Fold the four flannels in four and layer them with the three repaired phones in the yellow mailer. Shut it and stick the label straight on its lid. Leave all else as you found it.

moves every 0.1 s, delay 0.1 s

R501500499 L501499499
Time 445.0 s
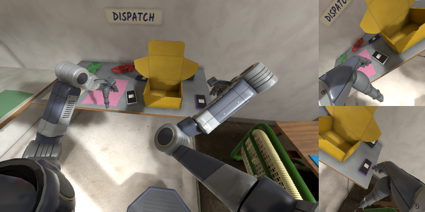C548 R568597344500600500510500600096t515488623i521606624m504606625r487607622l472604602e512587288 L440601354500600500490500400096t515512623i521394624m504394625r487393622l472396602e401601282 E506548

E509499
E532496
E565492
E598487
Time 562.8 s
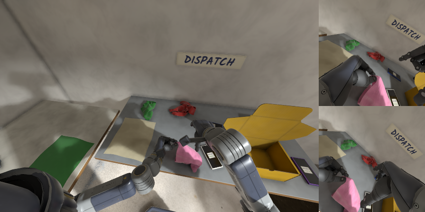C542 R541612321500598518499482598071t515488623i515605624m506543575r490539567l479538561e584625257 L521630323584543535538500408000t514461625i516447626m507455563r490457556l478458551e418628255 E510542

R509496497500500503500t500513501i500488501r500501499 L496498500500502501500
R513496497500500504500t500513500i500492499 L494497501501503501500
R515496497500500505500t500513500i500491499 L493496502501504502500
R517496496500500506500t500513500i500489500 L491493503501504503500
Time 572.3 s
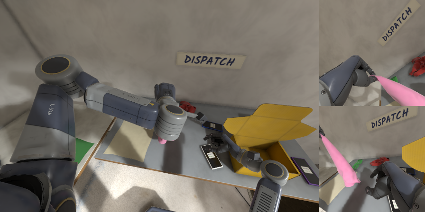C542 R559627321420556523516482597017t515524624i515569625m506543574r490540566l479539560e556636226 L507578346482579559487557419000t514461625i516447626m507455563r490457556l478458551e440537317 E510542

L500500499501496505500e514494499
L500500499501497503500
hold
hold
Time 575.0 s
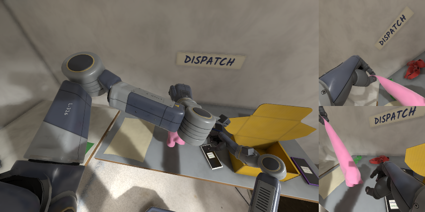C542 R558629322427566518510484598017t515524624i515569625m506543574r490540566l479539560e560636228 L522576341485580559487557419000t514461625i516447626m507455563r490457556l478458551e454536317 E510542

R496505507497495490500 L495506501496507491500
R495505509497494488500 L486513503494507490500
R495506510498493486500e525496512 L479519505494507489500
R494507510498493486500 L476523506494507490500e449518494
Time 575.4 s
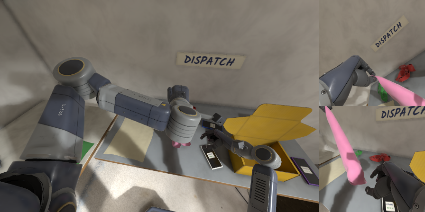C542 R557632326437577509500488599017t515524624i515569625m506543574r490540566l479539560e568635232 L521579341502584555487554417000t514461625i516447626m507455563r490457556l478458551e444540318 E510542

R494508509499493487500 L476523506494507490500
R494507508500493489500 L477522505494506491500
R495506507501493490500 L478521504494505493500
R495506507502493490500 L479521504494505494500e458516480
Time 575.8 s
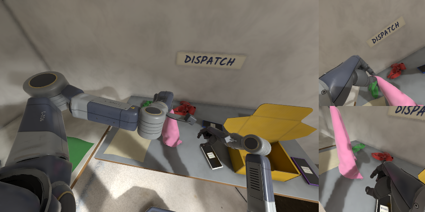C543 R556635330452588502487491599017t515524624i515569625m506543574r490540566l479539560e577633237 L512589344520587546486549414000t514461625i516447626m507455563r490457556l478458551e422549314 E510542

R494506507502492490500 L479521505493505494500
R494505506501492490500 L478522505493505494500
R494505506502493490500 L477522506494505493500
R494506506502493490500 L477522506494504493500e468516471
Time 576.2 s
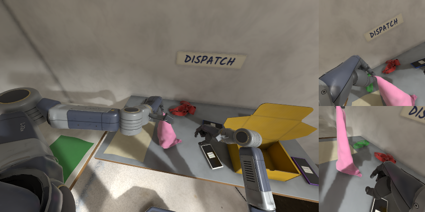C543 R554638333466594499474492596017t515524624i515569625m506543574r490540566l479539560e581631242 L503598346531588535484541410000t514461625i516447626m507455563r490457556l478458551e404556304 E510542

R494506506502493490500 L477522505494504493500e474511470
R494505506502493491500 L477523505494505494500
R494505505502492491500 L477524505494505494500
R494505504501493491500 L477523505494505494500
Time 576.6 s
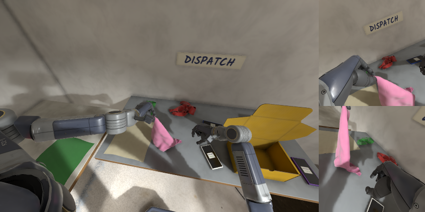C542 R552642336481598499462494592017t515524624i515569625m506543574r490540566l479539560e583629246 L493609349542587525481535408000t514461625i516447626m507455563r490457556l478458551e392563290 E510542

R494504504501494491500 L478521505494504494500
R494503503502494492500 L481519504495504495500
R496503502502495493500 L484516503496504496500
R497503501501496495500 L487512503497502497500
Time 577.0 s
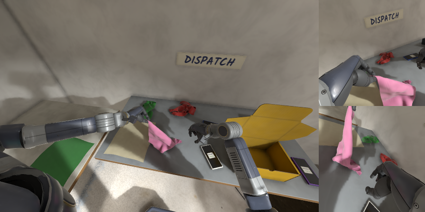C543 R550644338496600500452498587017t515524624i515569625m506543574r490540566l479539560e585627250 L483620351551585513477528407000t514461625i516447626m507455563r490457556l478458551e386561281 E510542

R498501500501497497500 L491509501497501498500
L496504500498501499500
R500499499 L499500499
hold
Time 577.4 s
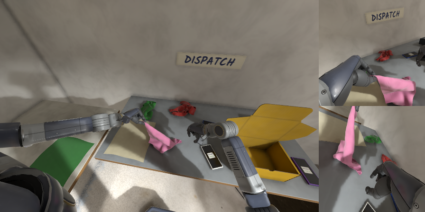C543 R549645339500600501449499586017t515524624i515569625m506543574r490540566l479539560e586627251 L480623352554584509477526406000t514461625i516447626m507455563r490457556l478458551e386559281 E510542

hold
hold
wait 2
L502499499
hold
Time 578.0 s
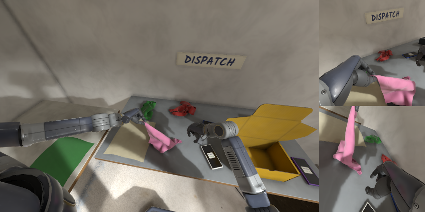C543 R549645339499600501449499586017t515524624i515569625m506543574r490540566l479539560e585627251 L480623351554584509476526406000t514461625i516447626m507455563r490457556l478458551e386559281 E510542

hold
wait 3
Re488505502
Re478509502
Re477508502
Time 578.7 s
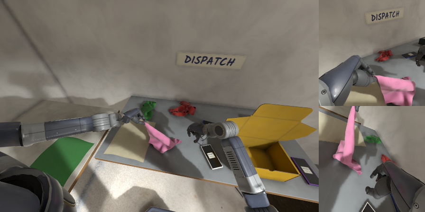C543 R549644339499600501449499586017t515524624i515569625m506543574r490540566l479539560e583628251 L480623352554584509476526406000t514461625i516447626m507455563r490457556l478458551e386559281 E510542

Re479506502
Re480505502
Re481504502
Re481503502
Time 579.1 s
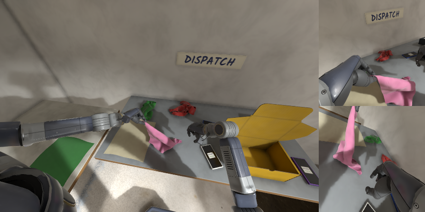C543 R549644339499600501449499586017t515524624i515569625m506543574r490540566l479539560e572631251 L480623352554584509476526406000t514461625i516447626m507455563r490457556l478458551e386559281 E510542

Re482502503
Re483502503
Re484501503
Re484500503
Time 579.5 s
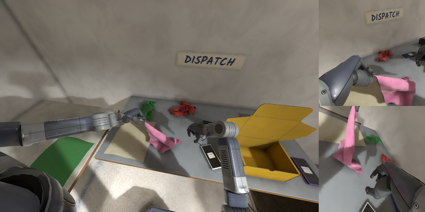C543 R549644339499600500449499586017t515524624i515569625m506543574r490540566l479539560e566632252 L480623352554584509476526406000t514461625i516447626m507455563r490457556l478458551e386559281 E510542

Rt500503500i499499500e484500503
R498500497501501500500t500505500i500497500
R495499493502502501500t500505500
R491499489504503502500t500504500i500496500
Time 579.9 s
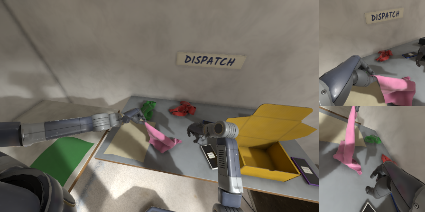C543 R548645338499600501449498586013t515527624i515568625m506543574r490540566l479539560e559633250 L480623351554584509476526406000t514461625i516447626m507455563r490457556l478458551e386559281 E510542

R487499486506503502500i500496500
R483500484507504503500t500503499i500498499
R481501483508505504500t500501500i500499500
R479501482509506504500t500502500i500498500
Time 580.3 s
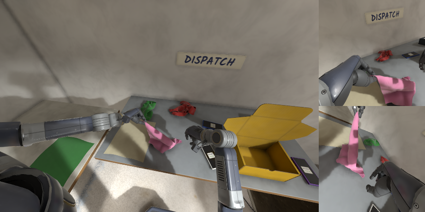C543 R543644334496600509454490588008t515530624i515564625m506543574r490540566l479539560e558635241 L480623352554584509476526406000t514461625i516447626m507455563r490457556l478458551e386559281 E510542

R478501482510507504500t500505499i500494499m500500498r500500498l500500498
R477501483510506504500t500499500i500500501m500501501r499500500l501500500
R478502485510506504500i500501500l500500501
R478502488510506504500i500503501r500500501l500500501
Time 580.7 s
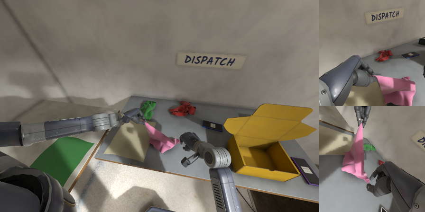C542 R533645327492597524463475590003t515534624i516561625m506543573r490540565l479539558e557636224 L480623352554584509476526406000t514461625i516447626m507455563r490457556l478458551e386559281 E510542

R478502490510506504500
R478502493510507504500
R477502496510507503500
R476503497510506503500
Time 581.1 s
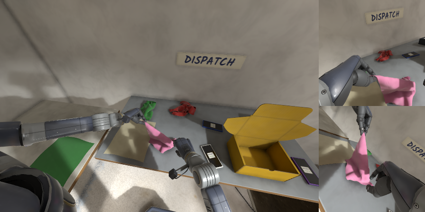C542 R523646324489592539474460588008t515531624i516564626m506544575r490540566l479539560e558634211 L480623352554584509476526406000t514461625i516447626m507455563r490457556l478458551e386559282 E510542

R476504498510507502500
R475505499510507501500
R474506500511507501500
R474507500511507502500
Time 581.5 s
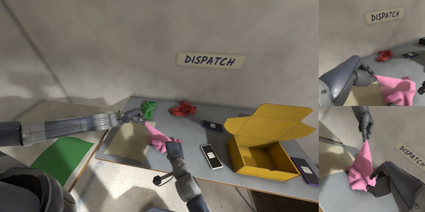C542 R512647323491585553484447583008t515531624i516564626m506544575r490540566l479539560e559633207 L480623352554584509476526406000t514461625i516447626m507455563r490457556l478458551e386559282 E510542

R475507500511507502500
R475507501511507501500
R476507501511507501500
R477508501511507502500
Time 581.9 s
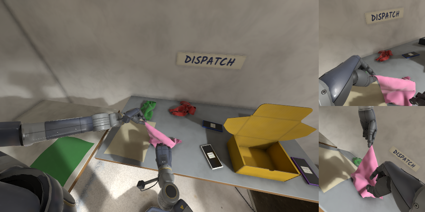C542 R498651324497573568494432573008t515531624i516564626m506544575r490540566l479539560e560635218 L480623352554584509476526406000t514461625i516447626m507455563r490457556l478458551e386559282 E510542

R479510501510507502500
R482511505509506501500
R486512510507505501500
R490512515505504500500
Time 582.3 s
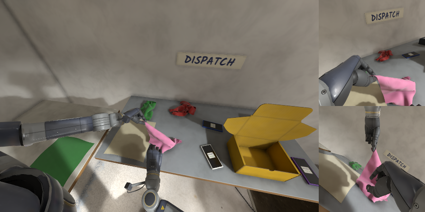C542 R490655326502564577501423564008t515531624i516564626m506544575r490540566l479539560e560636234 L480623352554584509476526406000t514461625i516447626m507455563r490457556l478458551e386559282 E510542

R492512517504504500500
R495509515503503500500
R497507511502502500500
R499504506
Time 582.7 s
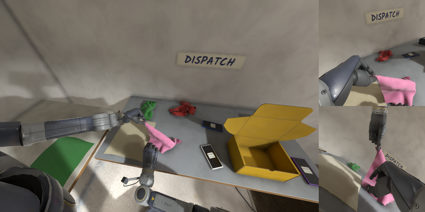C543 R487660333506558581505418557008t515531624i516564626m506544575r490540566l479539560e555633250 L480623352554584509476526406000t514461625i516447626m507455563r490457556l478458551e386559281 E510542

hold
hold
hold
hold
hold
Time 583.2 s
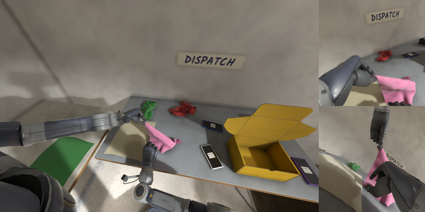C542 R486661335507557582505418557008t515531624i516564626m506544575r490540566l479539560e553633252 L480623352554584509476526406000t514461625i516447626m507455563r490457556l478458551e386559281 E510542

Le498510497
Le496515494
Le497516494
Le498517494
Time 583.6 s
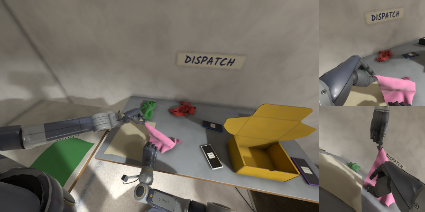C542 R486661335507557582505418557008t515531624i516564626m506544575r490540566l479539560e553633252 L480623352554584509477526406000t514461625i516447626m507455563r490457556l478458551e385564279 E510542

Le498519493
Le499523492
Le499526490
Le501530489
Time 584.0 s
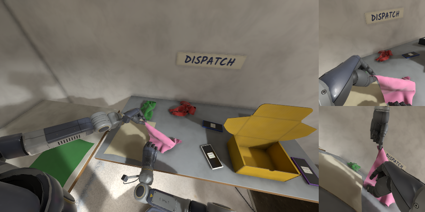C542 R486661335507557582505418557008t515531624i516564626m506544575r490540566l479539560e553633252 L480623352554584509476526406000t514461625i516447626m507455563r490457556l478458551e385574275 E510542

Le504535488
Le507536488
Le510537488
Le513539488
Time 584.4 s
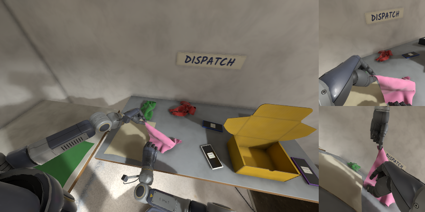C542 R486661335507557582505418557008t515531624i516564626m506544575r490540566l479539560e553633252 L480623352554584509477526406000t514461625i516447626m507455563r490457556l478458551e388590270 E510542

Le516539488
Le520538489
Le523537490
Rt500495500i499504500 L502499499e523533492
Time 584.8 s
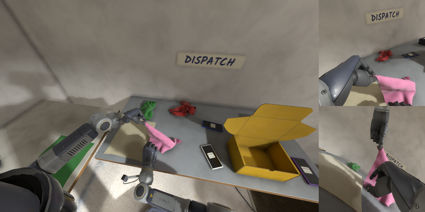C542 R486661335507557582505418557008t515531624i516564626m506544575r490540566l479539560e553633252 L480623352554584509477526406000t514461625i516447626m507455563r490457556l478458551e396607265 E510542

R501498497499499500500 L503497499501501500500e515518498
R502496496498498500500 L504494499e505503503
R504495494496497500500i500502500 L505491500500502501500
R505492493495496500500 L506489501500503501500
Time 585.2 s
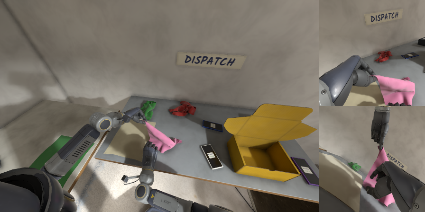C542 R486660334505559580504420559015t515526624i515567626m506544575r490540566l479539560e554633251 L481622352554584509475526407000t514461625i516447626m507455563r490457556l478458551e400612264 E510542

R505490492494495500500 L508488502500503501500
R506490492493495500500 L509487503501503501500
R507490493492494500500 L509488504501504501500
R507489494492494500500 L509490505500504501500
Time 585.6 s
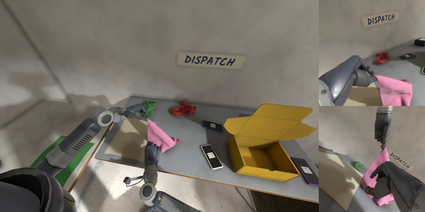C542 R488657331500568574499426568015t515526624i515568626m506544575r490540566l479539560e559635241 L484617353553584507470526408000t514461625i516447626m507455563r490457556l478458551e399608270 E510542

R508489496492493500500 L510494506500505502500
R509490498491492500500 L510497507501506502500
R509491499491491499500 L510498509501506502500
R510490499491490497500 L511500510500507502500
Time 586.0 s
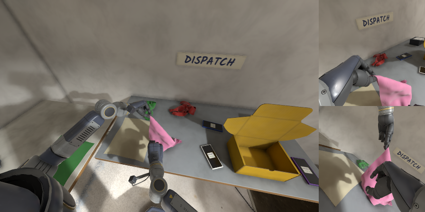C542 R492652329491578562489438577015t515526624i515568626m506544575r490540566l479539560e560636227 L488615357551586502461525412000t514461625i516447626m507455563r490457556l478458551e400603280 E510542

R511490500491489497500 L511502512500508502500
R510490500491489497500 L511503513500507502500
R510491500490489497500 L510504513500507503500
R509493501490489497500 L509505513500508503500
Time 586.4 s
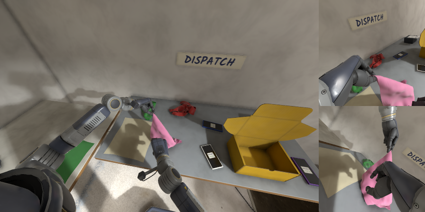C542 R495649329487586550475448582015t515526624i515568626m506544575r490540566l479539560e559636223 L492616362548587497451524416000t514461625i516447626m507455563r490457556l478458551e402600287 E510542

R507495501490489498500 L508505513500507502500
R506496501490489497500 L506505513500507502500e510492517
R505497501491490496500 L505506513500507503500
R504499502492491496500 L504507512501507503500
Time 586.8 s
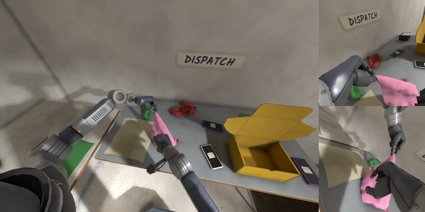C543 R498647330484592535460462583015t515526624i515568626m506544575r490540566l479539560e560636229 L495619368544589491441521422000t514461625i516447626m507455563r490457556l478458551e407597294 E510542

R503499503493492495500 L503508511501508503500
R503499504493492495500 L502510511501508503500
R503499505492492495500 L503512510501507503500
R504499507492492495500 L503513510501507503500
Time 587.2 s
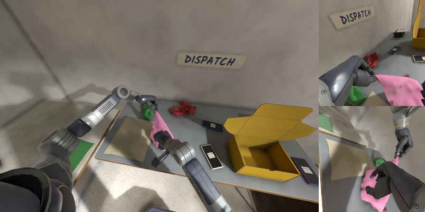C543 R500647331488597522447475581015t515526624i515568626m506544575r490540566l479539560e563635240 L496623374539591487431519430000t514461625i516447626m507455563r490457556l478458551e412595300 E510542

R503499507493492495500 L503515510501507503500
R503499507494493495500 L502516510501507502500
R503499507494493495500 L502516509501507502500
R502499507494493496500 L502515508501506503500
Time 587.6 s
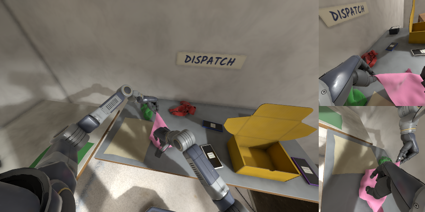C543 R501647334495599509435490575015t515526624i515568626m506544575r490540566l479539560e566631256 L496631379533593483422517439000t514461625i516447626m507455563r490457556l478458551e421594306 E510542

R502499507494494497500 L502513507501506503500
R502499506495495497500 L501512505500505502500
R501499504497496497500 L501509504500504501500
R500499502498497498500 L501506502501502501500
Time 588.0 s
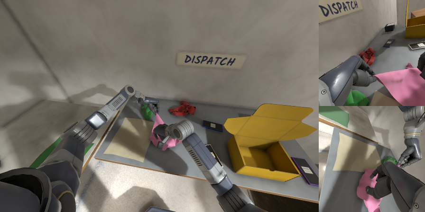C543 R502647337499600502429498571015t515526624i515568626m506544575r490540566l479539560e567627263 L496637381529594481418514445000t514461625i516447626m507455563r490457556l478458551e426594308 E510542

L500503500501501501500
hold
R501499499
hold
hold
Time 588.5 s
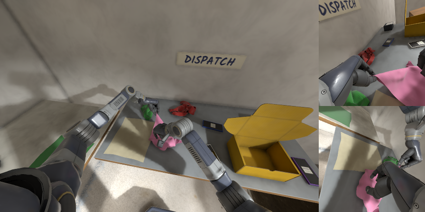C543 R502647337500600500428500569015t515526624i515568626m506544575r490540566l479539560e567626265 L496638382528594481417514446000t514461625i516447626m507455563r490457556l478458551e428593310 E510542

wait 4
R505500500500502500500t500497500i500502500
R511500501500505500500
R518500502500507500500t500498500
R522500503500509500500
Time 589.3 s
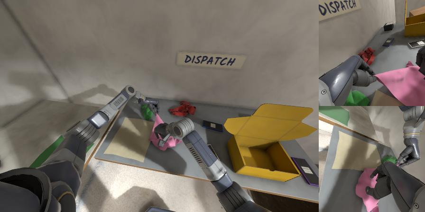C543 R505647338500600500432500573018t515524624i515570626m506544575r490540566l479539560e568627263 L496638382528594481417514446000t514461625i516447626m507455563r490457556l478458551e428593309 E510542

R525500504500511500500
R525500504500512500500
R524501504500512500500
R523501505500512500500
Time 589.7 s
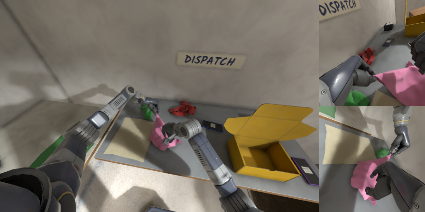C543 R515647340500600500445500583019t515523624i515570626m506544575r490540566l479539560e569629259 L496638382528594481417514446000t514461625i516447626m507455563r490457556l478458551e428593310 E510542

R521501504500512500500
R518502504500512500500e503500496
R516503504500512500500
R515503504500512500500
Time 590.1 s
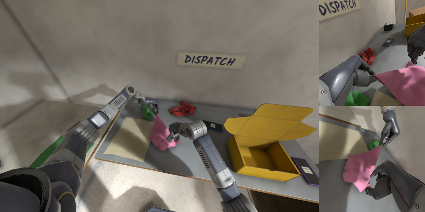C543 R523648342499600500459500591019t515523624i515570626m506544575r490540566l479539560e569629257 L496638382528594481417514446000t514461625i516447626m507455563r490457556l478458551e428593310 E510542

R514505503500512500500
R514507503500512499500
R513508503500512499500
R511509503501512500500
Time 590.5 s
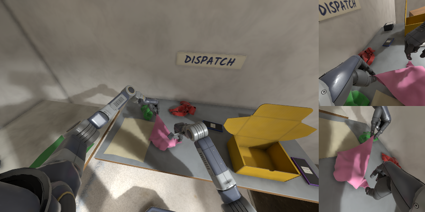C543 R530651344500600500477500597019t515523624i515570626m506544575r490540566l479539560e569630255 L496638382528594481417514446000t514461625i516447626m507455563r490457556l478458551e428594309 E510542

R509510503501511500500
R507510502500510500500
R505507502500508500500
R503505501500505500500
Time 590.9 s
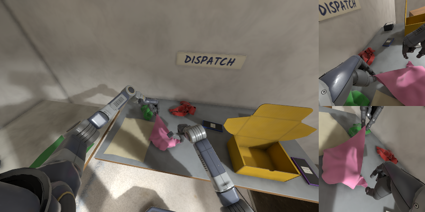C543 R534655346500600500495500600019t515523624i515570626m506544575r490540566l479539560e567631253 L496638382528594481417514446000t514461625i516447626m507455563r490457556l478458551e428594310 E510542

hold
R501500499500501500500
hold
hold
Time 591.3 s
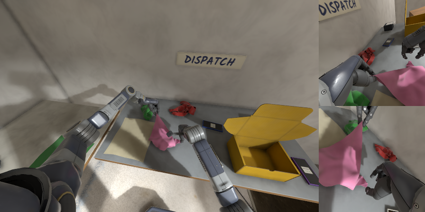C543 R534657347499600500498500600019t515523624i515570626m506544575r490540566l479539560e567631253 L496638382528594481417514446000t514461625i516447626m507455563r490457556l478458551e428594309 E510542

R500503499
R500508499
R500511499
R500512500
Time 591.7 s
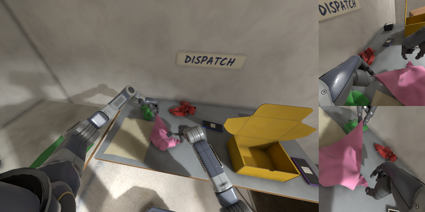C543 R534659347500600500498500600019t515523624i515570626m506544575r490540566l479539560e567632252 L496638382528594481417514446000t514461625i516447626m507455563r490457556l478458551e428594309 E510542

R500513500
R500512499
R500511499
R500509500
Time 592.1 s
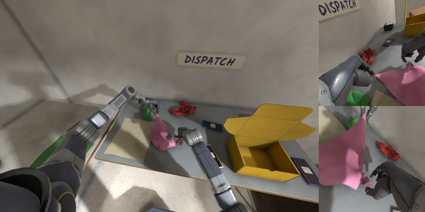C543 R534664347500600500498500600019t515523624i515570626m506544575r490540566l479539560e566632251 L496638382528594481417514446000t514461625i516447626m507455563r490457556l478458551e428594309 E510542

hold
R500501499
hold
hold
Rt500505500i500495500
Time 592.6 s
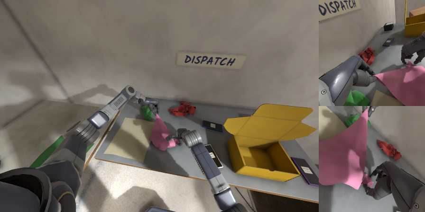C543 R534667347500600500498500600019t515523624i515570626m506544575r490540566l479539560e566632251 L496638382528594481417514446000t514461625i516447626m507455563r490457556l478458551e428594310 E510542

hold
Ri500494500
Rt500504500i500494500
Rt500503500i500494500
